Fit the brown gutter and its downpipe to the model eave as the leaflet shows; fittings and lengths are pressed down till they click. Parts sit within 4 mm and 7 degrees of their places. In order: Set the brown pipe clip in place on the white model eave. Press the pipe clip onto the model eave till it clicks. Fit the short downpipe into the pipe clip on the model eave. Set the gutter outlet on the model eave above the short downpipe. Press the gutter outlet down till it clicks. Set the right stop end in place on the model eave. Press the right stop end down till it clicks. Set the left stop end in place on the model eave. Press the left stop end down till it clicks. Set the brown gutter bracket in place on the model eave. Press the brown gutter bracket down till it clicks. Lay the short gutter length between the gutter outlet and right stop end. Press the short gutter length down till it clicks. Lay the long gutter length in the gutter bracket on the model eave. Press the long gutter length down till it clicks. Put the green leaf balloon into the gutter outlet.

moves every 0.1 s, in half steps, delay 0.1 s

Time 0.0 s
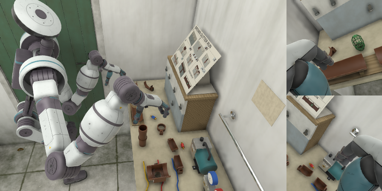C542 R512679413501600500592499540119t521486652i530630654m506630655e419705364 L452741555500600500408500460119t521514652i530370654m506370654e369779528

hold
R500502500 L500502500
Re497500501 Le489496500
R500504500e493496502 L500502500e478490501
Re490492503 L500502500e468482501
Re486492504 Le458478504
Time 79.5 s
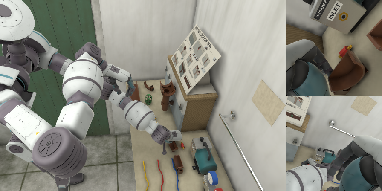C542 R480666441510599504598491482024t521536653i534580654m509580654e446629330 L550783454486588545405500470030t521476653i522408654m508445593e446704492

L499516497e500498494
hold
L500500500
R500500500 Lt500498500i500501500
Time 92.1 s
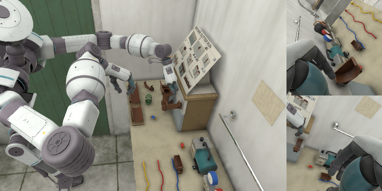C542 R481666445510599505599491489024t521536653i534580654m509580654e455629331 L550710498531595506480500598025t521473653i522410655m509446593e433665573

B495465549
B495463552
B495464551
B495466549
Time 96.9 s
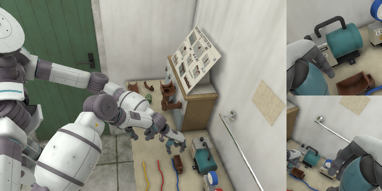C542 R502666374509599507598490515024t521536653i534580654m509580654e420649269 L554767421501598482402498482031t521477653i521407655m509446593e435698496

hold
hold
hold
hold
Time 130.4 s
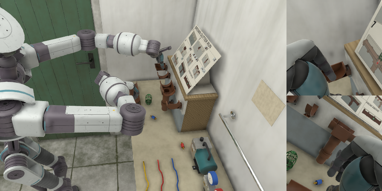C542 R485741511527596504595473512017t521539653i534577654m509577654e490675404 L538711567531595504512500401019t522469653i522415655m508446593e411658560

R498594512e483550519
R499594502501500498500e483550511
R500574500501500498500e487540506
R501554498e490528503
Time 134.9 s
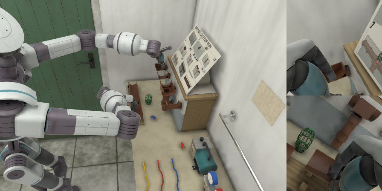C542 R485768513529595504595470512000t522549652i534567655m510567654e485689407 L539711567531595504512500401019t522469653i522415655m508446593e412658559

hold
hold
hold
R506482494 L493500513
R517460487 L486500527
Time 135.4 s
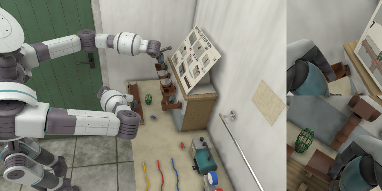C542 R485768513529595504595470512000t522549652i534567655m510567654e485689407 L539710567531595504512500401019t522469653i522415655m508446593e412658560

R531432479e524454468 L478500543
R539416474e527440461 L475500546
R544402471e528434452 L477502541
R547396468e523434449 L483498530
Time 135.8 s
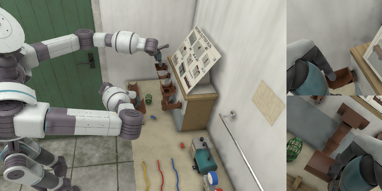C542 R492754509530595504595470512000t522549652i534567655m510567654e489681402 L535711575531595504513500401019t522469653i522415655m508446593e408659564

R548398466e521436448 L493502514
R548398466e518436449
R546398467500500500500e514438450
R547396468501500498500e512438449
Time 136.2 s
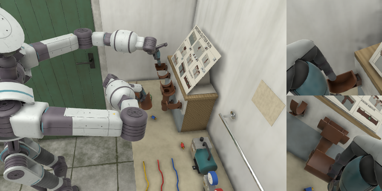C542 R501733502530595504595470512000t522549652i534567655m510567654e494668391 L533711578531595504512500401019t522469653i522415655m508446593e405659566

R547396468e507440450
R551402469e505444449
R563410472e502448452
R576426476e501456456
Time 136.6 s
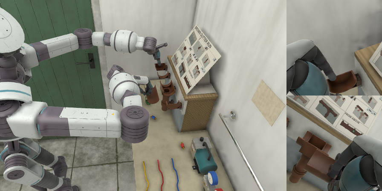C542 R511713496530595505594469512000t522549652i534567655m510567654e495656380 L533710578532595504512500401019t522469653i522415655m508446593e405659566

R588460485e499476466
R593486495501500498500e499492478 L500500500
R592514503e499506491
R587530507e500514500
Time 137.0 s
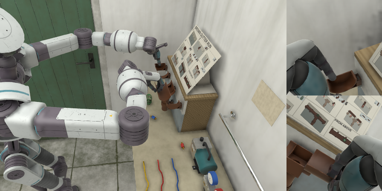C542 R528705493530595505594469512000t522549652i534567655m510567654e495650373 L533710578532595504512500401019t522469653i522415655m508446593e405658566

R569532508e501516504
R547524506e501512504
R522514504
hold
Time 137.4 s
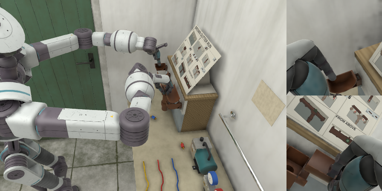C542 R541711495530595505594469512000t522549652i534567655m510567654e496653374 L533711578531595504512500401019t522469653i522415655m508446593e405659566

hold
hold
R500500500
R499500502501500498500
R498500506
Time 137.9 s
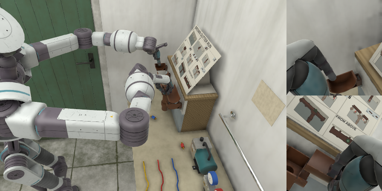C542 R541711495531595505594469512000t522549652i534567655m510567654e495653374 L533710578531595504512500401019t522469653i522415655m508446593e405659566

R496506505501500498500
R497514501504500499500
R499522497506500500500
R502522494506500500500
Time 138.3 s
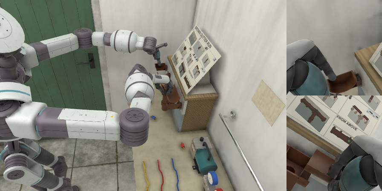C542 R541712496532595506594468511000t522549652i534567655m510567654e495654375 L533710578531595504512500401019t522469653i522415655m508446593e405659566

R502520494
R501516492
R499516496
R501518498498500499500e499502504
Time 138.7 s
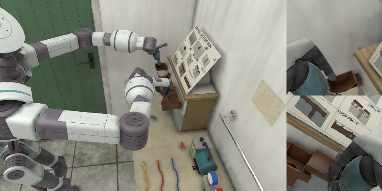C542 R541716494532594509594468511000t522549652i534567655m510567654e495657373 L533711578531595504512500401019t522469653i522415655m508446593e405659566

R500522500496500499500e500502511
R499520502494500500500
R499520504494500500500
R501510503
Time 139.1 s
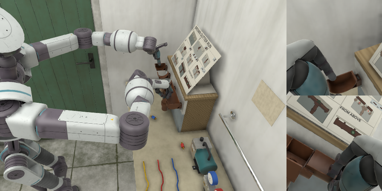C542 R541720494532595506594467511000t522549652i534567655m510567654e495658374 L533711578531595504512500401019t522469653i522415655m508446593e405659566

R499504502
hold
hold
Ri497489495
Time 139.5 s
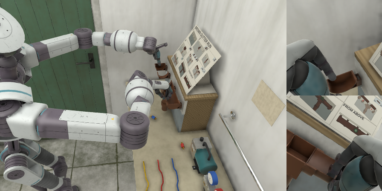C542 R541722495532595505594467512000t522550652i534567655m510567654e495659375 L533710578531595504512500401019t522469653i522415655m508446593e405659566

hold
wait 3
R497498501
hold
hold
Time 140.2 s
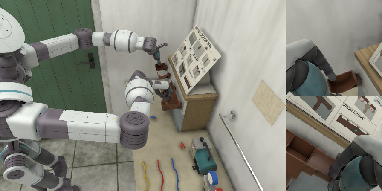C542 R541722495532595505594467512000t521550652i533567654m510567654e495659375 L533711578531595504512500401019t522469653i522415655m508446593e405659566

Rt501509497i499494498m499495498
R498498499t501500500i500499500m500499500
Rt500499500i500501500m500501500
hold
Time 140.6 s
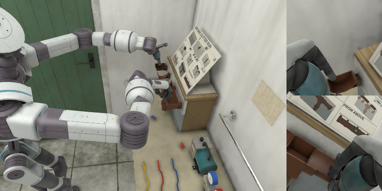C542 R541722495532595505594467512000t522548653i533568655m510568655e495658375 L533711578531595504512500401019t522469653i522415655m508446593e405659566

Rt500500499i500500499m500501499
Rt500499499i500501499
Rt500495500i499505499m500505499
Rt500490501i500510500m500510500
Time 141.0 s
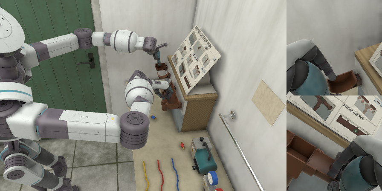C542 R541722495532595505594467512002t522547652i533570654m510570654e495658375 L533711578531595504512500401019t522469653i522415655m508446593e405659566

Rt500492501i500508500m499508500
Ri501504501
hold
hold
R504504501
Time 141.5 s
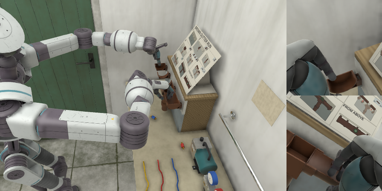C542 R541722495532595505594467512020t522538653i534579655m509579654e495658375 L533711578531595504512500401019t522469653i522415655m508446593e405659566

R510512501499500502500
R512518502499500504500
R514518503499500504500
R510518501499500504500
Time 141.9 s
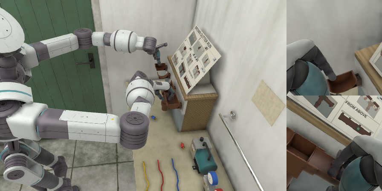C542 R542724495531595504594469512020t522538653i534578655m509579654e495659376 L533711578531595504512500401019t522469653i522415655m508446593e405659566

R506522500
R502528501e499508504
R502532501e498510506
R503538499m500500501e498514506
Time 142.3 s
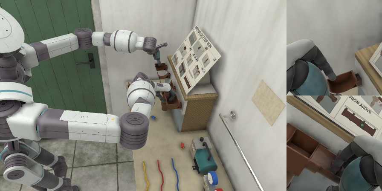C542 R544727495530595504595470512019t522538653i534578655m509578653e495661377 L533710578532595504512500401019t522469653i522415655m508446593e405658566

R504548499m500500502e499522504
R504550499e501522504
R504550499e501520504
R504542499e501512503
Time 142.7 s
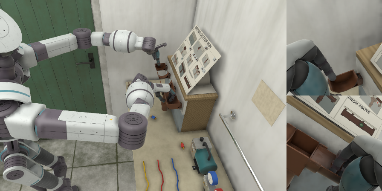C542 R544728495533594505594467512020t522538653i534578655m509579653e495662377 L532710577532595504512500401019t522469653i522415655m508446593e405659565

R502524501m501499503
R498504499t500495500i500505500m501504503
R490482499t500493500i499507500m501506503
R484458498m500507503e501474492
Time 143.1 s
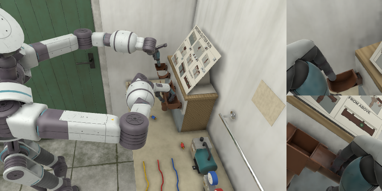C542 R543727495531595504594469512025t521536653i534581655m509581654e495661377 L533712578531595504512500401019t522469653i522415655m508446593e405659566

R479434499501500503500i500502500m500505501e501462490
R480430497m499500499e501462492
R484452497m500498498e499476496
R494472498i500499500e499484497
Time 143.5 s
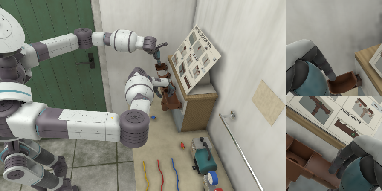C542 R539716495530595504594470512033t521532653i534585655m509586656e496656375 L533710578532595504512500401019t522469653i522415655m508446593e405658566

Rm500499499
hold
hold
hold
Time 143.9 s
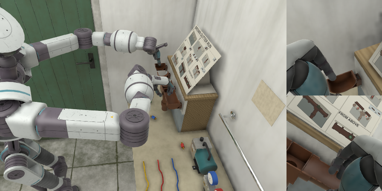C542 R539714495530595504595470512032t521531653i533584655m509584654e495654374 L533711578531595504512500401019t522469653i522415655m508446593e405658566

R479496499t500501500i500498500m500498500 L494488511
R458496498t500504500i500495500m500495500 L488478523
R428496504i500495500e501500509 L480458539e477476522
R410500515t500504500i500495500m500495500e502500524 L474446550e472468526
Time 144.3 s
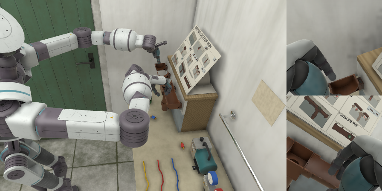C542 R534713494530595504595470512027t522534653i533581655m509581654e495654374 L532707581531595504513500401019t522469653i522415655m508446593e404657567

R400512537t500503500e502508549 L468434561e467466528
R407522554t500503500i500498500e500518572 L467434563e465468526
R421536574t500499500e496526590 L470436561
R436546583t500504499i500496499m500497499e492530599 L476444555
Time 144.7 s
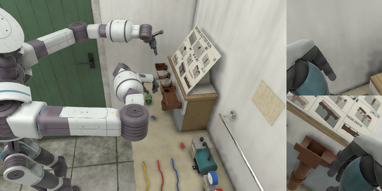C542 R515715502530595505595470512019t522537653i533577655m509577654e496655382 L526694592532595504512500401019t522469653i522415655m508446593e398651572

R447550589t499500500i500499500m500500501e486532603 L483456543
R449548590t500501500i500499500m500499500e481534601 L488472528
R451546591t501508498i499497499m500496498e477534600 L493484514
R449546590t500501501i500501500m500501500e471534598
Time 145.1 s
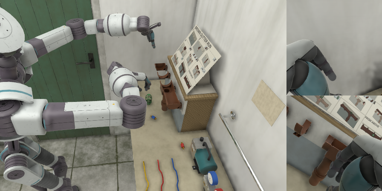C542 R504724520529595504595470512016t521539653i533575654m509576654e493662402 L522686600531595504512500401019t522469653i522415655m508446593e393646575

R449550588e468536597
R451548589e462534595
R451548589t500499500e458534593
R449550590e453534591
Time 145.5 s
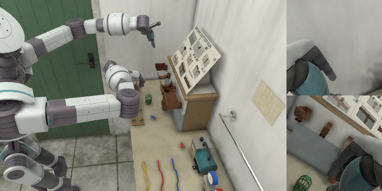C542 R494734538529596504595471512017t521539654i533576654m509577655e487668422 L522685600531595504512500401019t522469653i522415655m508446593e393646575

R449548590e447534589
R450552586
R455560579e437574569
R460572571e431606552
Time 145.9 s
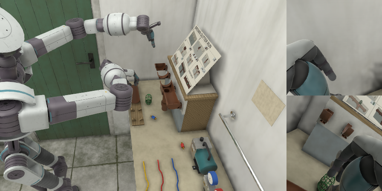C542 R485744556529596503595470512017t521539653i533576654m509577655e476675441 L522685600532595504512500401019t522469653i522415655m508446593e393646575

R470580553e431616533
R483578536e441588522
R491566518e461558509
R495550507e474542501
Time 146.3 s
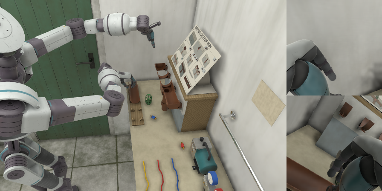C542 R479759566529596503595471512017t521539653i533576654m509577655e462695449 L522685600531595504512500401019t522469653i522415655m508446593e393646575

R500528500e487528495
hold
hold
hold
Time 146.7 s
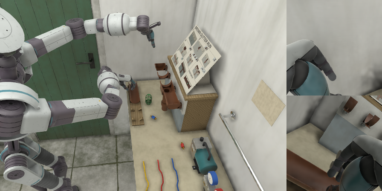C542 R479764566530595504595470512017t521539653i533576654m509577655e459700450 L522685600532595504512500401019t522469653i522415655m508446593e393646575

hold
hold
R500520500
R500538500
R498552499 L500502500
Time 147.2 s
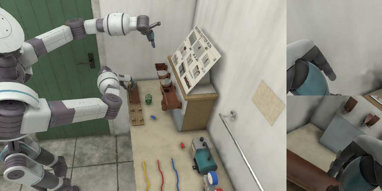C542 R479765566530595504595470512017t521539653i533576654m509577655e459701449 L522685600531595504512500401019t522469653i522415655m508446593e393646575

R500548500e479532499
R500546500e476540496
R501540498e479536494
R501524498
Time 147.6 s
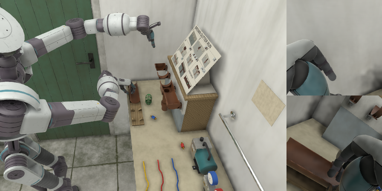C542 R479775566529595504595470512017t521539653i533576654m509577655e454707449 L522686600531595504512500401019t522469653i522415655m508446593e393646575

hold
hold
R498502499t500502500i500499500m500498500
Rt500505500i500495500m500495500
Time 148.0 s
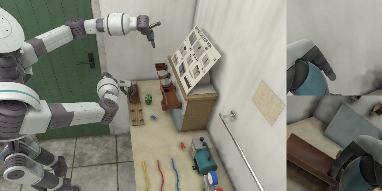C542 R479778566530595504595470512017t521539653i533576654m509577655e453710449 L522686600531595504512500401019t522469653i522415655m508446593e393646575

Rt500505500m500495500
Rt500505500i500495500m500494500
Rt500504500i500495500m500494500
Rt500504500i500495500m500494500
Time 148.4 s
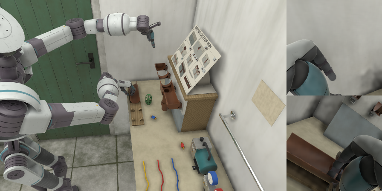C542 R479778566530595504595470512006t522544653i533571655m509571655e453710449 L522686600531595504512500401019t522469653i522415655m508446593e393646575

Rt500504500i500494500m500499500
Rt500504500i500500499m500500499
Rt500504499i499497499m499496498
Rt501511495i498493497m499491496
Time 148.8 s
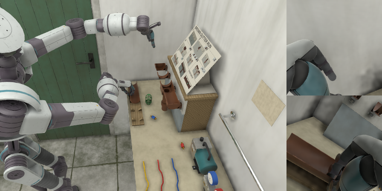C542 R479778566530595504595470512000t522548654i534568655m509569655e453710449 L522686600531595504512500401019t522469653i522415655m508446593e393646575

Rt502518493i498488496m499488495
Rt502519492m499488494
R498498499m499489495
R498488499i497490496
R500476500
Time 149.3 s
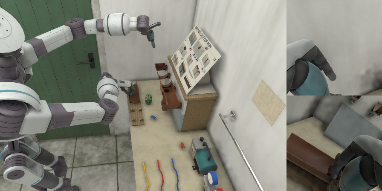C542 R479778566530595504595470512000t522549653i534567655m509567655e453710449 L522686600531595504512500401019t522469653i522415655m508446593e393646575

R502464501
R502458501
R499460502
R500470500e510484501
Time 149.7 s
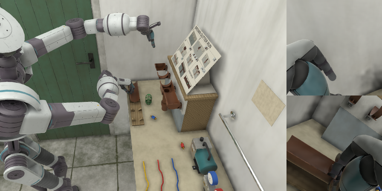C542 R479772566530595504595470512000t522549652i533567655m510566655e455708448 L522685600531595504512500401019t522469653i522415655m508446593e393646575

R500486500
hold
hold
hold
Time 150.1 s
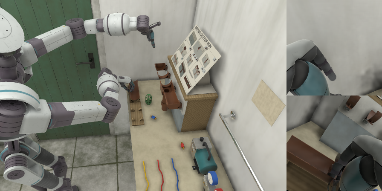C542 R479768566529595504595470512000t522549652i533567655m510566655e456706448 L522686600531595504512500401019t522469653i522415655m508446593e393646575

hold
R498498499
R500496500 L500498500
R508480496 L500486500
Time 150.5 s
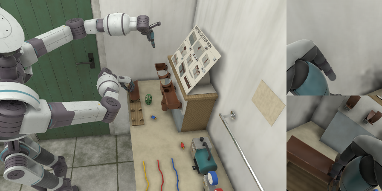C542 R479768566530595504595470512000t522549652i533567655m510566655e456706448 L522686600531595504512500401019t522469653i522415655m508446593e393646575

R518460492 L500472500
R529434483501500498500e536470481 L501454498
R538416477501500496500e545460476 L499448497
R545402476e548454473 L499452497
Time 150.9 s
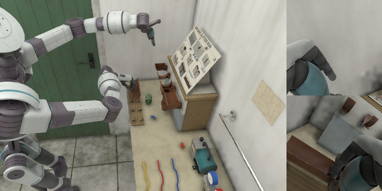C542 R482761565530595504595470512000t522549652i533567655m510566655e460703446 L522681600532595504512500401019t522469653i522415655m508446593e393644575

R545396476501500496500e546452472 L500464500
R545398476e544452473 L500484500
R545400476499500497500e542450472
R547396476499500496500e539448474
